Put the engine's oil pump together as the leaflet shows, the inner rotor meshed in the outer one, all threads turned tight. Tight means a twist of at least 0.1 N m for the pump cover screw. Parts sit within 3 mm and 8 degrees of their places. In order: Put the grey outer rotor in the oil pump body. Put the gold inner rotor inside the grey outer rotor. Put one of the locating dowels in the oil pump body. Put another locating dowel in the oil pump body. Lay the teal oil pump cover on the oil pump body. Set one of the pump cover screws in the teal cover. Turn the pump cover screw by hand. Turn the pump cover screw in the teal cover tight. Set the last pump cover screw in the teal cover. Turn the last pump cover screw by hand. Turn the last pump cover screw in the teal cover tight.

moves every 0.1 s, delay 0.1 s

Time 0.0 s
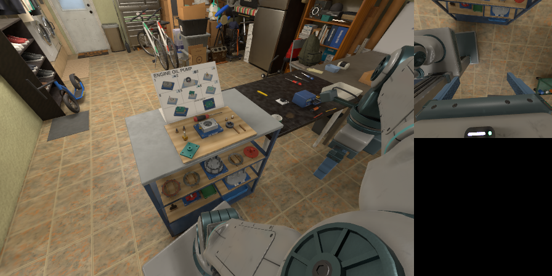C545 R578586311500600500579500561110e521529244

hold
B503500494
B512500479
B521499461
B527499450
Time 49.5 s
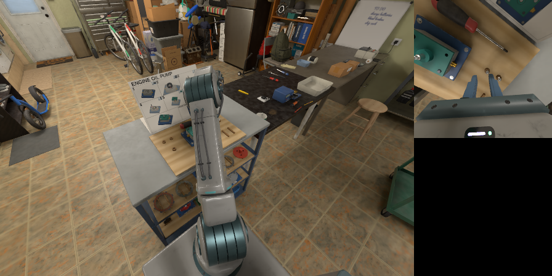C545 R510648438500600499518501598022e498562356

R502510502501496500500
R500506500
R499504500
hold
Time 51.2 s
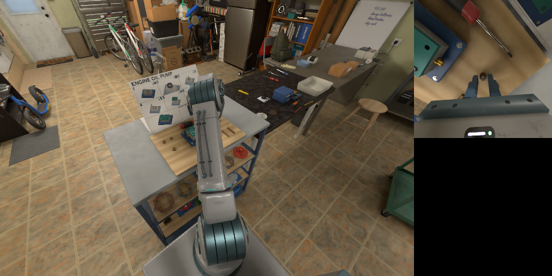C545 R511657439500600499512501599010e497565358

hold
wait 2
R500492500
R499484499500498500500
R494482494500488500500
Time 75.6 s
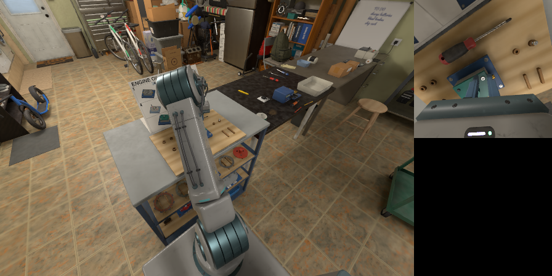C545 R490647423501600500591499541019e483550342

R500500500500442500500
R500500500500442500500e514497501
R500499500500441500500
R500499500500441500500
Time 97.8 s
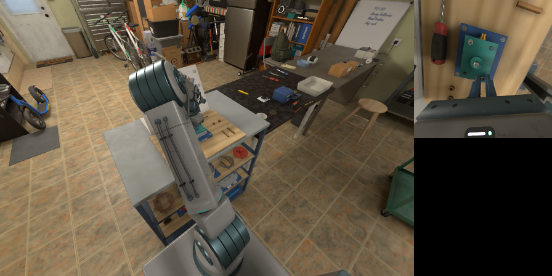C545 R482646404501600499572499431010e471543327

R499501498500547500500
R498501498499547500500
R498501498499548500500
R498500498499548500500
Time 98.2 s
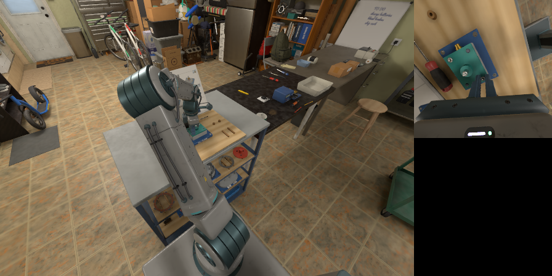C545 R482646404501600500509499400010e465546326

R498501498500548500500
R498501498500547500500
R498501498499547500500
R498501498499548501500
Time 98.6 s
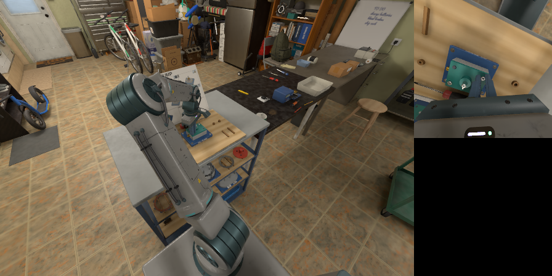C545 R482646404501600500441501419010e458551326

R498501498499548501500
R498501498499547500500
R497501498499545500500
R497501498499530500500
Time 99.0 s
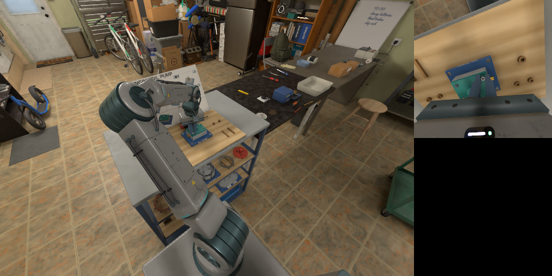C545 R482646404501600500403501478010e452556326

hold
hold
hold
R500500500500500500500
hold
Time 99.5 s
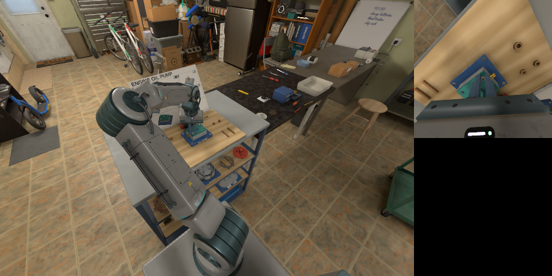C545 R482646404501600500400501496010e450557326

hold
hold
R500500500500500500500
hold
hold
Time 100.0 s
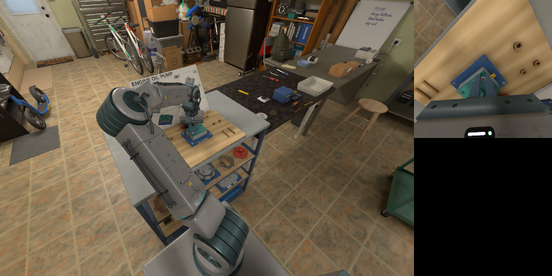C545 R483646404501600500400501497010e451557326

hold
R500500500500500500510
R500500500500500500509
hold
hold
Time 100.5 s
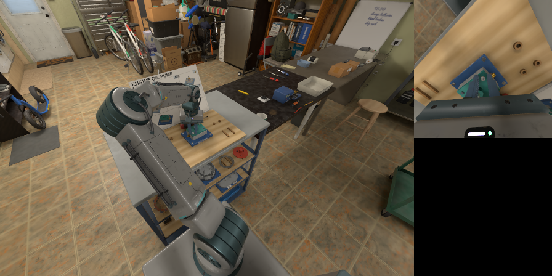C545 R483646404501600500400501497019e451557326

R500500500500495500500
R499500499499475501500
R498500499499453501500
R499500499500443501500
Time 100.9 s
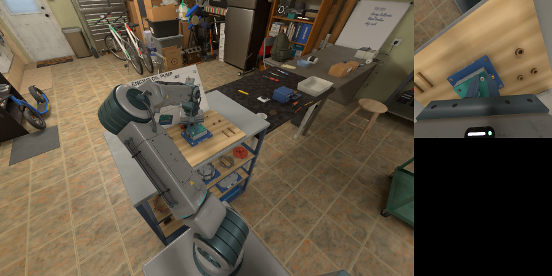C545 R482646404500600499408500461019e455554326

R499500499501442500500
R500499500501442500500
R501499501500442500500
R501500501500441500500e518490502
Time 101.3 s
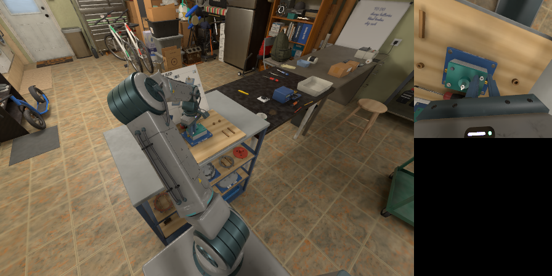C545 R482646404501600499470500404019e464547327

R500500500500441501500
R500499499500442501500
R501499500500442500500
R500500500500442500500
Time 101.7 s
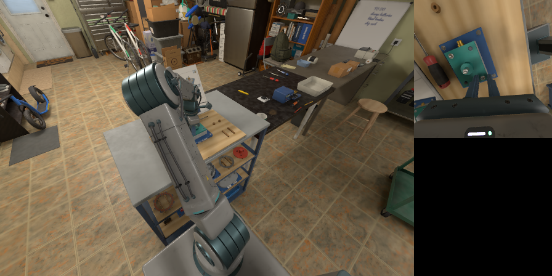C545 R482646404501600499555499416019e472543327

R500500500500441500500
R501499501500441500500
R501500500500442500500
R500500500500442500500
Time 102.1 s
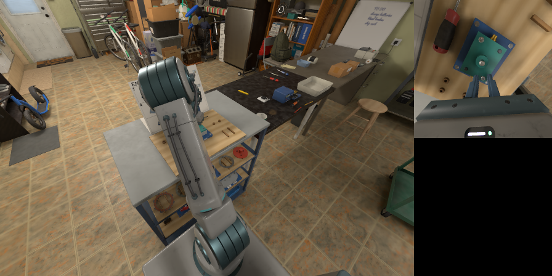C545 R482647404501600499599499489019e480540328

R500500500500442500500
R500500500500442500500
R500500500500442500500
R500499500500441500500
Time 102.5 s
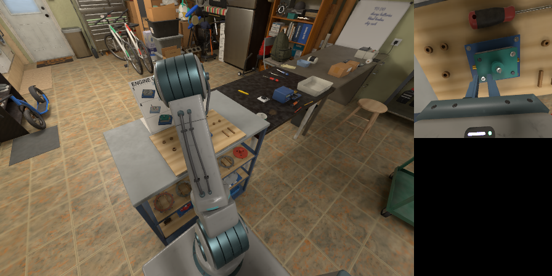C545 R482647404501600500572500569019e487539330

R501500500500441500500
R501500501500442500500e511499503
R500500500500442499500
R499500500500442499500
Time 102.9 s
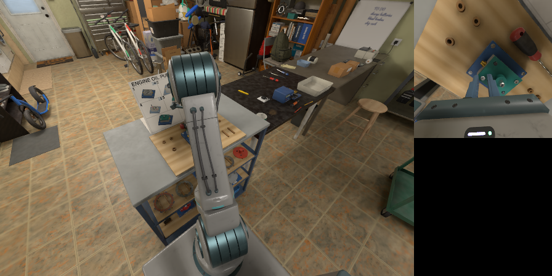C545 R482647404501600500493500600019e493538331

R501500500499442500500
R501500500499441500500
R500500500500445500500
R500500500500462500500
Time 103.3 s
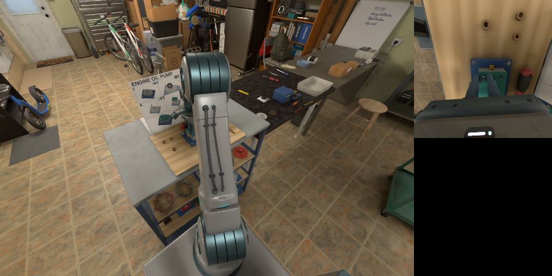C545 R482647404501600500420501560019e499538332

R501500500500481500500
R500500500500493500500
hold
hold
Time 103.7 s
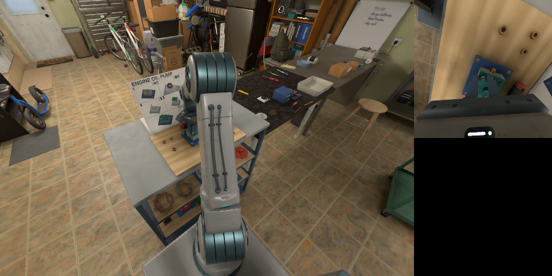C545 R482647404501600500410501544019e501538332

hold
R500501500
R499501500500500500481
hold
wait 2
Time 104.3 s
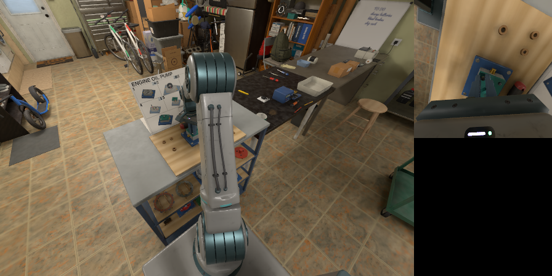C545 R482647404501600500410501544010e500538333

R500500500500504500500
R500500500500525500500
R499500500500547500500
R499500500500557500500
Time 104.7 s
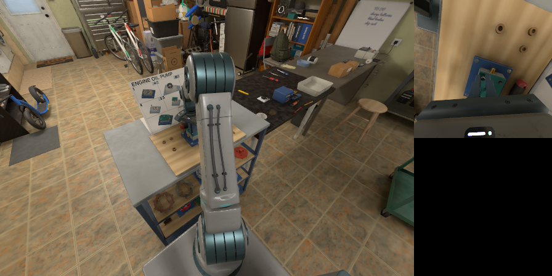C545 R482647404501600499425501566010e498538332

R499500500501559500500
R499500500501559500500
R499500500501559501500
R499500500500559501500
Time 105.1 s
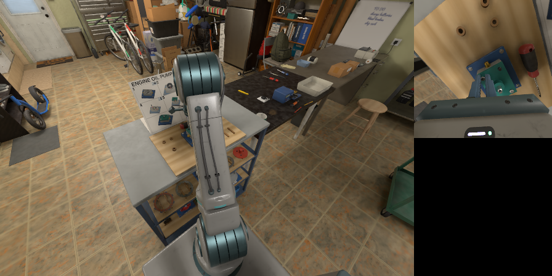C545 R482647404501600499503501600010e492538331

R499500500500559500500e482502496
R499500500500559500500
R499500500500559500500
R499500500500560500500
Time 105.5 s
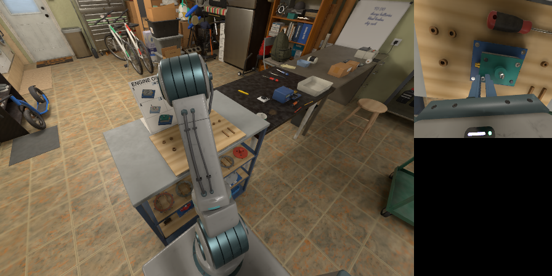C545 R482647404501600499579500561010e485539330

R499500500500560500500
R499500500500559500500
R499500500500559500500e481505497
R499500500500559500500
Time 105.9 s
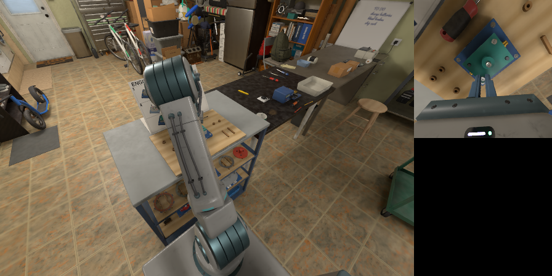C545 R482647404501600499597499477010e477541329

R499500500500559500500
R499500500500559500500
R499500500500559500500
R499500500500559500500e478510497
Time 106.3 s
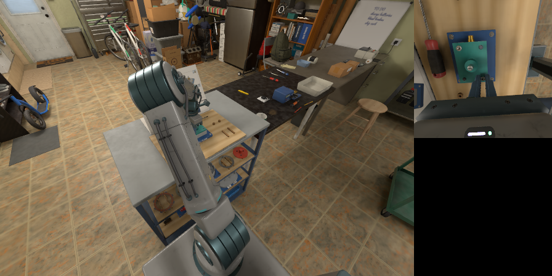C545 R482647404500600499543499410010e470544328

R499500500500559500500
R499500500500559499500
R499500500500559499500
R499500500500559500500
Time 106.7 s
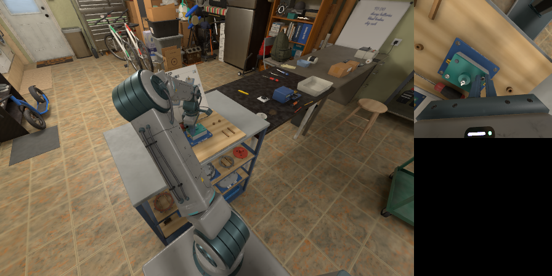C545 R482647404501600499457500410010e460549327

R499500500500559500500
R499500500500559500500
R499500500499555500510e480518500
R499500500499535500509
